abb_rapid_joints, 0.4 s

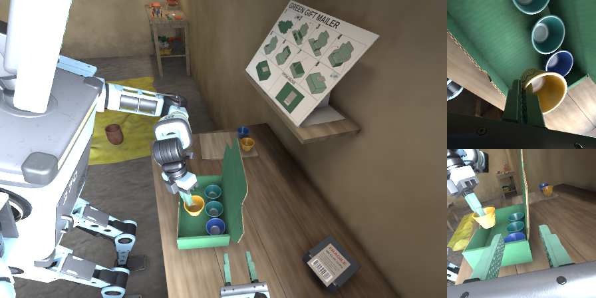R joints 92 53 -91 70 -7 70 -110, 546 -232 938, 0 99 -14, 100 0 0, 50. L joints 92 18 -80 116 -121 90 -40, 412 -23 907, 22 -21 -95, 70 -65 30, 3. Torso joints 431. Base. Camera 445 -442 1553, 12 71 -69, 99 -11 6
T_ROB_R: MoveAbsJ [92.3,52.6,-90.9,69.5,-7.1,70.3,-110.4], vmax, fine, tool0;
T_ROB_R: g_MoveTo 49.7;
T_ROB_L: MoveAbsJ [92.4,17.6,-79.5,115.7,-120.6,90.5,-39.9], vmax, fine, tool0;
T_ROB_L: g_MoveTo 3.1;
Set_torso [431.3];
Set_base [0.0,0.0,0.0];

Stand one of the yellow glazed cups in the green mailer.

T_ROB_R: MoveAbsJ [92.3,52.7,-90.9,69.6,-7.1,70.3,-110.4], vmax, fine, tool0;
T_ROB_L: MoveAbsJ [90.5,12.3,-82.6,110.4,-124.4,87.9,-39.8], vmax, fine, tool0;
T_ROB_L: g_MoveTo 0.0;
